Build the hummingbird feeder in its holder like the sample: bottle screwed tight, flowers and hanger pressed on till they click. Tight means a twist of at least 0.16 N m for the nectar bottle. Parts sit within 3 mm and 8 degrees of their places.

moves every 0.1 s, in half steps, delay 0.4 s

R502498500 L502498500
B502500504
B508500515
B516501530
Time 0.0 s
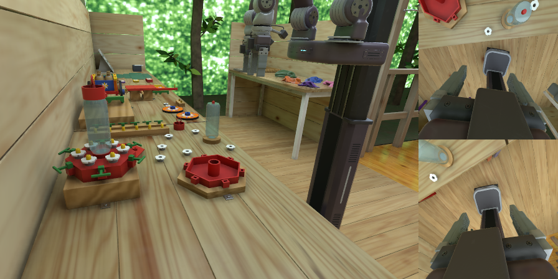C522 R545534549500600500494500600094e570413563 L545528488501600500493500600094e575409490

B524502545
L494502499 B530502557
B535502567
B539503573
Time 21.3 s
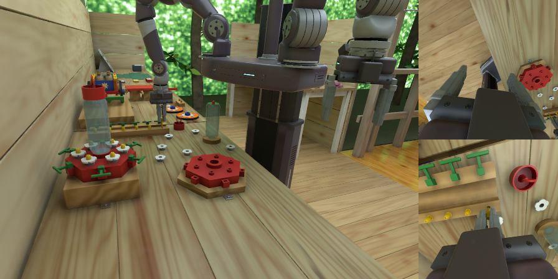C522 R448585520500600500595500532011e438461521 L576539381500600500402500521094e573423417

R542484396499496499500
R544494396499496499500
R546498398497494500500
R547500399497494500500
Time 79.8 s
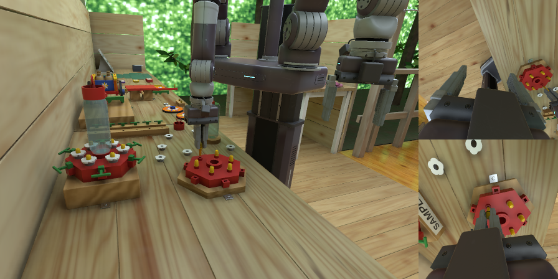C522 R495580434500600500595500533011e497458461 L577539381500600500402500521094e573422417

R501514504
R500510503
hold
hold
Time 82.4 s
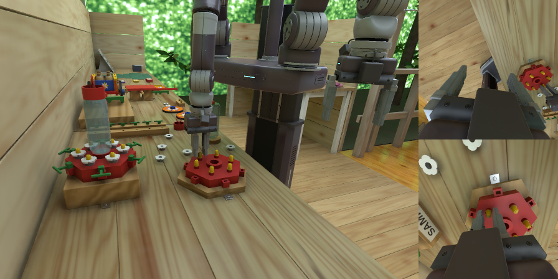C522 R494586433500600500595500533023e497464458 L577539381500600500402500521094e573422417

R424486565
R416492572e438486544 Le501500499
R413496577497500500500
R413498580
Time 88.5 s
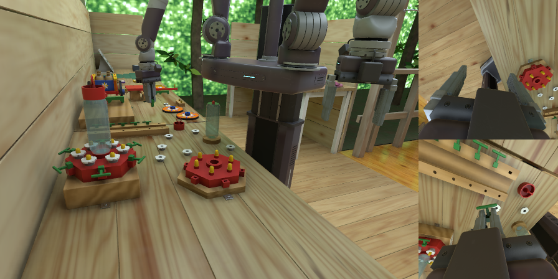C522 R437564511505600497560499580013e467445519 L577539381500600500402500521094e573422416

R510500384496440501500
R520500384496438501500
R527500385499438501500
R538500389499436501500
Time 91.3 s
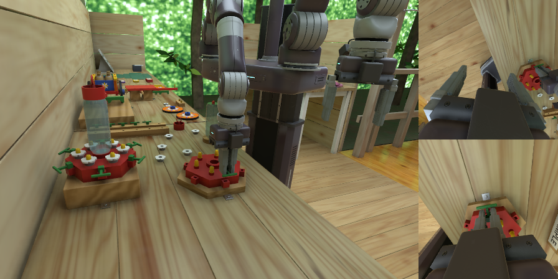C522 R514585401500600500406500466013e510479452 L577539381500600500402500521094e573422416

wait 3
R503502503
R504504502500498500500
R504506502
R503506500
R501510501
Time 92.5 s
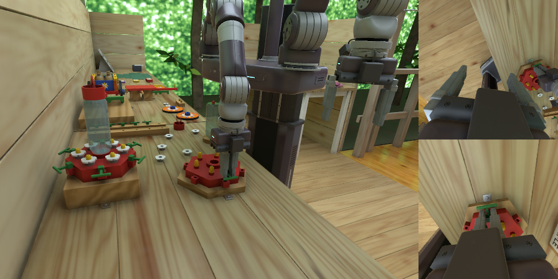C522 R515587401500600500406500465013e510482452 L577539381500600500402500521094e573422416

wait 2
R500510503
R500520503
R500518503
hold
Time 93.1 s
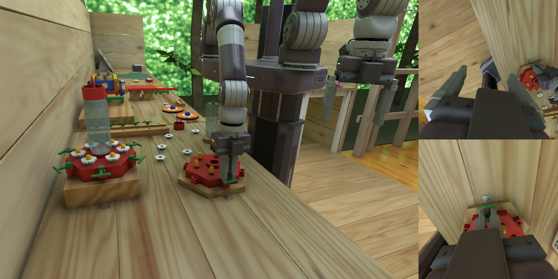C522 R515589401500600500406500465013e510483451 L577539381500600500402500521094e573422416

hold
hold
R500502503499500499511
hold
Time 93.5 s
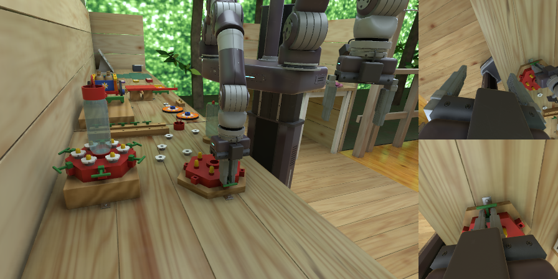C522 R515591401500600500406500465013e510486451 L577539381500600500402500521094e573422416

hold
hold
hold
hold
R501496504
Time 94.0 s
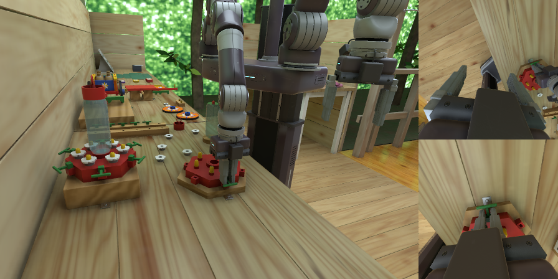C522 R515591401500600500406500465013e510486451 L577539381500600500402500521094e573422416

R501486504
R498472504500502500500
R490456509500508500500
R478446520501516501506
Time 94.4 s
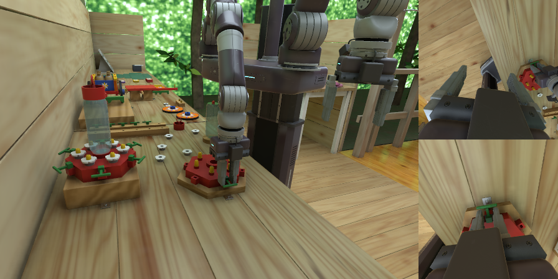C522 R515592401500600500406500465024e510486451 L577539381500600500402500521094e573422416

R457448539501526501500e476446527
R436456554500536500500
R422472566500544500500
R416484572503548500500
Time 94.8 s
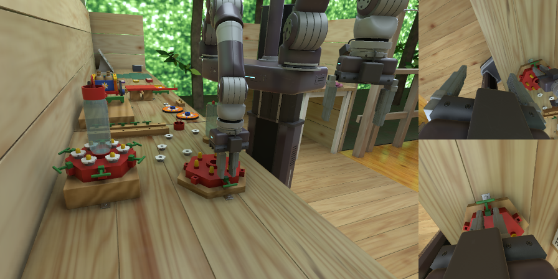C522 R514586402500600500405500468024e510481452 L577539381500600500402500521094e573422416

R413492574503552500500
R413496574503554500500
R413498574503558500500
R413500577504562502500
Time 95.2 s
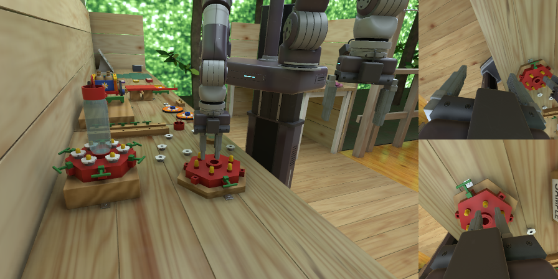C522 R500578413500600500400500495030e503469459 L577539381500600500402500521094e573422416

R417500579503562500500
R420500582503564500500
R423498585503566500500
R427498586503568500500
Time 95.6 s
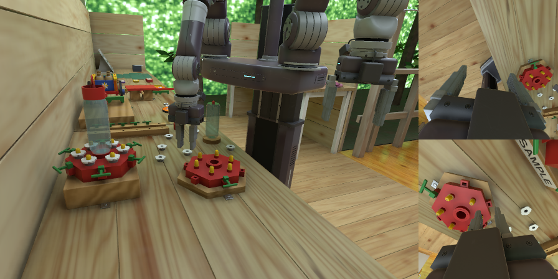C522 R482577428501600501406501534030e492463465 L577539381500600500402500521094e573422416

R431500591503568500500
R431500594503570500500
R436500597501570499500
R440498598501570499500e458492558
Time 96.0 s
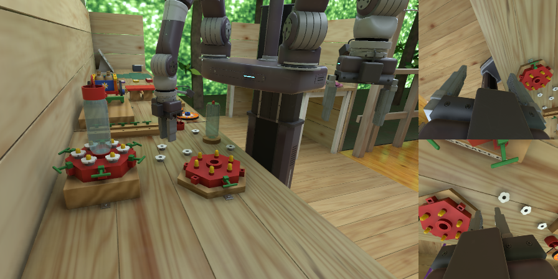C522 R466577444503600501431501572030e481460473 L577539381500600500402500521094e573422416

R446500602503568500500e464494562
R450500603503568500500e466496565
R454498605501568499500
R458498607501568499500
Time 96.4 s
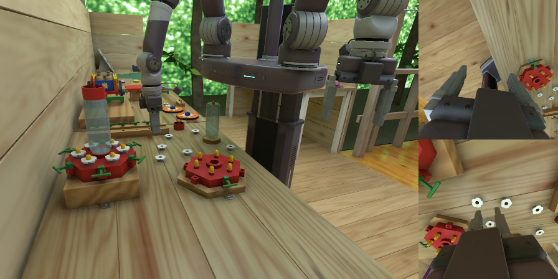C522 R452577463505600500474501596030e470458483 L577539381500600500402500521094e573422416

R465500608501566499500
R469502610503564500500
R471500612503562500500
R472500610500560500500
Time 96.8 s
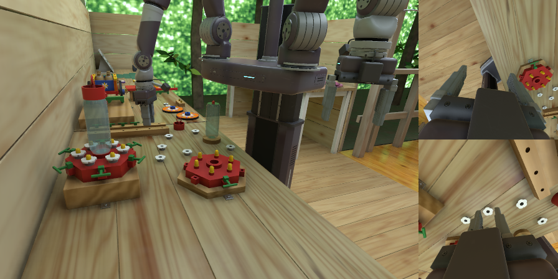C522 R442577483506600498521501598030e463457497 L577539381500600500402500521094e573422416

R475502610500556500500
R474506609501552499500
R474514609501550499500
R474524603503546500500
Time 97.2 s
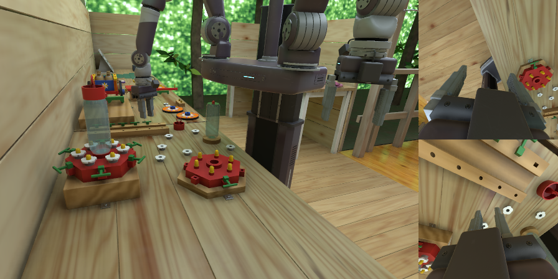C522 R435577506506600495562500578030e458456512 L576539381500600500402500521094e573422416

R479540585503540500500
R485550561503530500500
R492548536501520501500
R498538515501510501500
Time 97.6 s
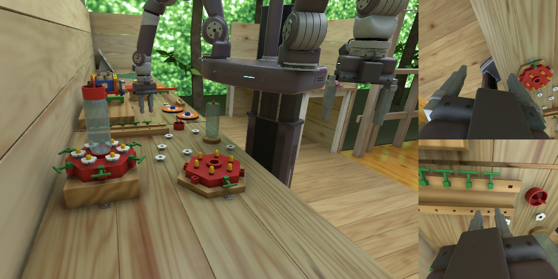C522 R429579528504600492586500550030e454458527 L577539381500600500402500521094e573422416

R500522503
hold
hold
R501498501
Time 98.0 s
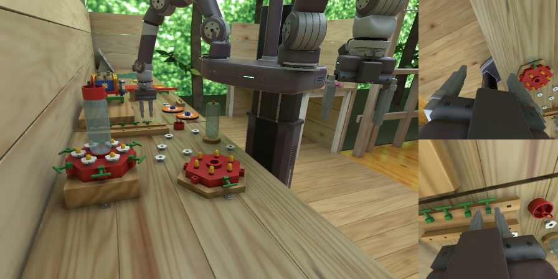C522 R426589539503600491594500533030e451466537 L576539381500600500402500521094e573422416

hold
hold
hold
hold
R501508499
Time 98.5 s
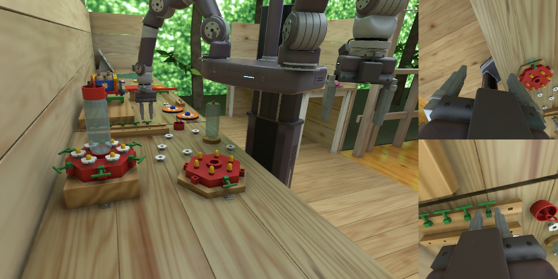C522 R426591539503600492595500532030e450469537 L576539381500600500402500521094e573422416

R502518496
R502522496
R500520500501500501500
hold
R503502500
hold
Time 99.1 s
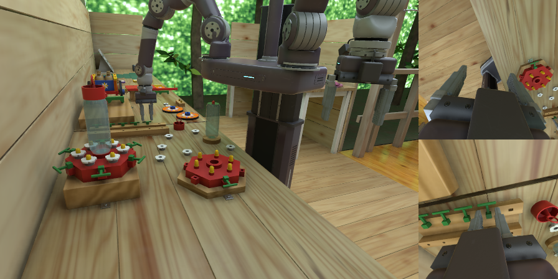C522 R427593538503600492595500532030e449470537 L577539381500600500402500521094e573422416

R501500499500500500470
R500500500
hold
hold
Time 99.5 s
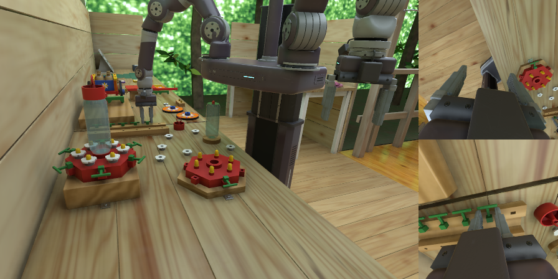C522 R426595538502600493595500532030e448473537 L576539381500600500402500521094e573422416

hold
hold
R501482501
R501464501
R503442500
